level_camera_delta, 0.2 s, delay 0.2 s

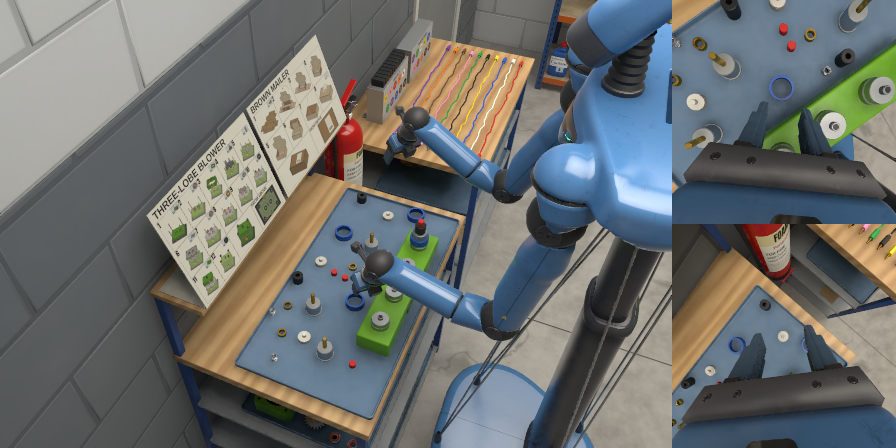R 172 1295 1569, -18 91 38, 90 0 44, 55. L 58 1416 1133, -15 91 39, 93 0 36, 44. Base. Camera 1557, -1 71 70, 100 2 0

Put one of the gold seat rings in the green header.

R501499499500500500500 L501500499500500500500 B540463483
